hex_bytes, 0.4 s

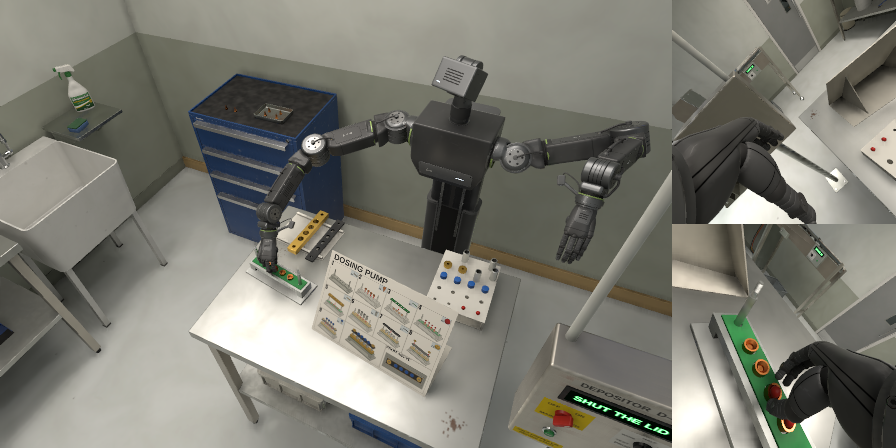R -291 1227 980, 1 100 1, -14 1 -99, 24, tips 13 20 105, 20 57 105, 5 57 105, -8 34 56, -18 33 50. L 556 894 753, 0 100 0, 50 0 87, 81, tips 13 10 103, 18 -89 104, 3 -90 105, -11 -90 102, -24 -88 86. Base. Camera 2197, -4 72 69, 100 5 0

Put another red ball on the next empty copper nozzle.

9097D66E98027FF7E4B34800800800800800800800800800800800800800800800800800800800800800000800800800800800800800800800800800800800800800800800800
